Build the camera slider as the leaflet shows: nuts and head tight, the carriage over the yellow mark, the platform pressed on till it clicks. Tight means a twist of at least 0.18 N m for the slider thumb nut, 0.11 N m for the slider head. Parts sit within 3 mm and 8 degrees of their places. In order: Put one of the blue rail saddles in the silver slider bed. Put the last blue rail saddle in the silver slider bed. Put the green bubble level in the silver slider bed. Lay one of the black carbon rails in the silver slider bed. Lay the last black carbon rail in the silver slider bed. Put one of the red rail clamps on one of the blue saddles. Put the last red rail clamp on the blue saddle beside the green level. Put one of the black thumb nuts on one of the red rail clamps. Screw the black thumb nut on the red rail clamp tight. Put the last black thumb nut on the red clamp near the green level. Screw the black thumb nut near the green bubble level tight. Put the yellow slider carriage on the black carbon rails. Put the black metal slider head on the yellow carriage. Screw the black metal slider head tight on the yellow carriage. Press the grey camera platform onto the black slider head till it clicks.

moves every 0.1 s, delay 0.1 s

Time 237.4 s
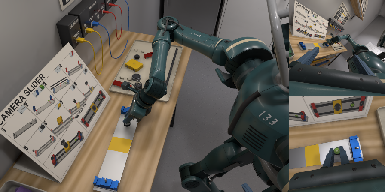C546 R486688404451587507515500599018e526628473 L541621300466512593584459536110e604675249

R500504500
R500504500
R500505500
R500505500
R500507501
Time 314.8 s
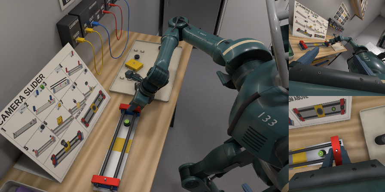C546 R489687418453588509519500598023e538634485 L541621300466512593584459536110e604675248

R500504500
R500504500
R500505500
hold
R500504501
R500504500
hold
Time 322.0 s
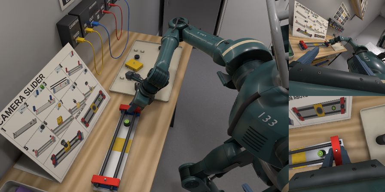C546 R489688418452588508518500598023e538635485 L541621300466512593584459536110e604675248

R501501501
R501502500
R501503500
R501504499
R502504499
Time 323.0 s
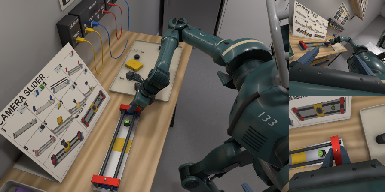C546 R490688418452587509519500598023e538635485 L541621301466512593584459536110e603675248

R503504493
hold
R502503494
R502503496499499499500
R501503498
R501503500499500499500
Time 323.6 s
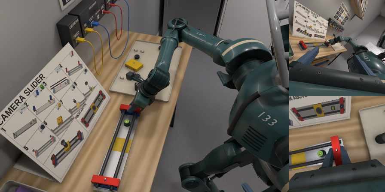C546 R489688418452587510520500598023e537635484 L541621301466512593584459536110e603675248

R500503501499501499500
R500503502499502499500
R500504503
hold
hold
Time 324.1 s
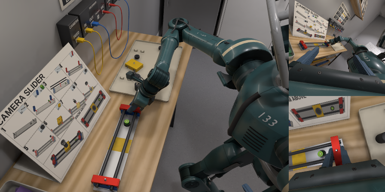C546 R489688418452587510521501598023e538635485 L541621300466512593584459536110e604675248

hold
R500504501
R499504500
R498504501
R498504500500500499500
R497504500
R497504499
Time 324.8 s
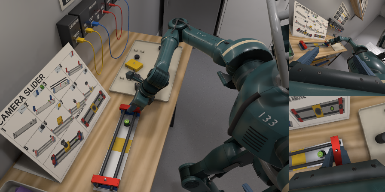C546 R489688418452587510522500598023e538635485 L541621300466512593584459536110e604675248

R495503500
R495503500
R494503500
R493503501
R495502501
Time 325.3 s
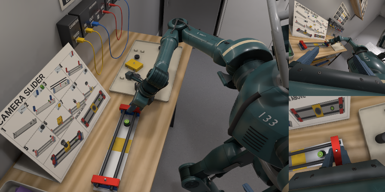C546 R489688418453588510522500598023e537635484 L541621300466512593584459536110e604675248

R497500501
R499500501500501501500
R501501501
R502502501500501501500
hold
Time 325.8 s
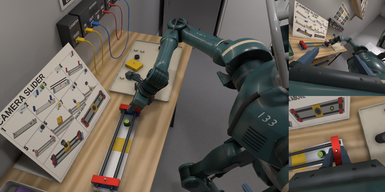C546 R489688418453588510522500598023e538635484 L541621300466512593584459536110e604675248

R501503500
R501504500
hold
hold
R500504500
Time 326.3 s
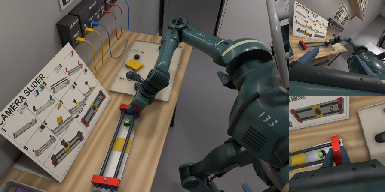C546 R489688418452587511523500597023e538635485 L541621300466512593584459536110e603675248

R500503501
R501503502
hold
R500504503
R500504504
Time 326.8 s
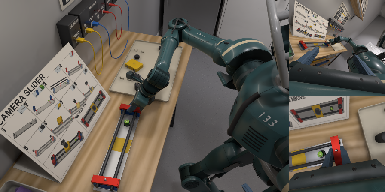C546 R489688418452587510522501597023e538635485 L541621300466512593584458536110e604675248

R501503505
R501504506
R501504507
R502504508
R502503507
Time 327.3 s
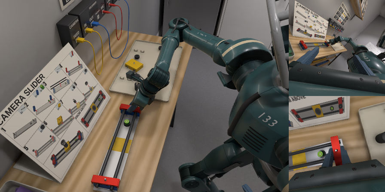C546 R489688418452587509522502598023e539635485 L541621300466512593584458536110e604675248

R501501505502501499500
R501500503502500499500
R500501501501499499500
R499503499
R499504499501499500500
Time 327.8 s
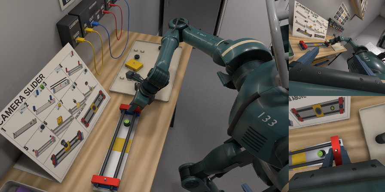C546 R489688418453588509520501598023e539635485 L541621300466512593584459536110e603675248

hold
R500504499500498500500
hold
R500503500
hold
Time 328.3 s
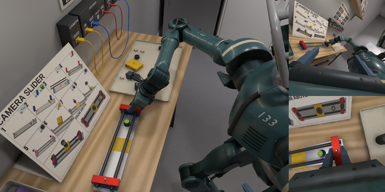C546 R489688418452587509519500598023e538635485 L541621300466512593584459536110e603675248

R501503500
hold
hold
R502503501
R503503500
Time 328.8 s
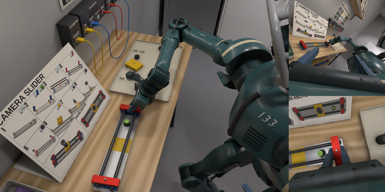C546 R489688418452587509518500598023e539635485 L541621300466512593584459536110e604675248

R503504500
R503504499
R504504499
R505504498
R506504497
R505504496
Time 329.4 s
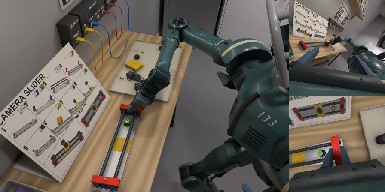C546 R490688418451587509519500598023e539635485 L541621300466512593584459536110e603675248

R505504495
R504504496
R502503497
R501504498
R500503499
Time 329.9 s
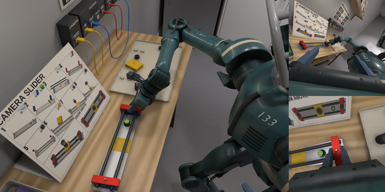C546 R490688418451587510519500598023e538636485 L541621301466512593584459536110e603675248

R499503501499500499500
hold
R499503502500501500500
hold
hold
